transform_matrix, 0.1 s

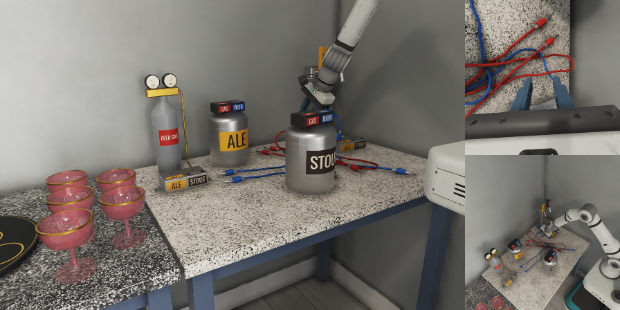R 710 91 147, 51 13 -85, 85 9 52, 32. Camera -240 733 375, 89 -34 -31, -37 -93 -4
matrix: -0.145 0.847 0.511 0.710 0.987 0.088 0.135 0.091 0.070 0.524 -0.849 0.147; gripper: 0.032

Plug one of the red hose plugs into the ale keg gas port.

matrix: -0.031 0.859 0.511 0.719 0.979 -0.076 0.187 0.109 0.199 0.506 -0.839 0.145
